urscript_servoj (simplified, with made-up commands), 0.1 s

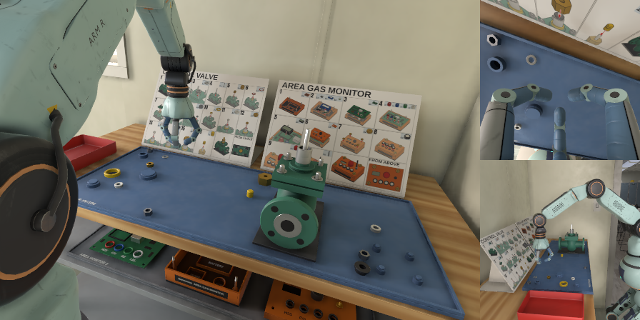R joints -18 39 76 -3 57 118, 549 187 933, -1 0 -100, -15 -99 1, 27, tips 0 -22 133, 19 11 133, -19 11 133. Torso joints 270. Base. Camera -106 -242 1238, 86 30 -41, 36 -93 6
servoj([-0.3220, 0.6852, 1.3327, -0.0540, 1.0030, 2.0680])
rq_move(206)
set_thumb([0.000, -0.022, 0.133])
set_index([0.019, 0.011, 0.133])
set_middle([-0.019, 0.011, 0.133])
set_torso([0.270])
set_base([0.000, 0.000, 0.0000])

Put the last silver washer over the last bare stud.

servoj([-0.3784, 0.7797, 1.2061, -0.0583, 1.0273, 2.3161])
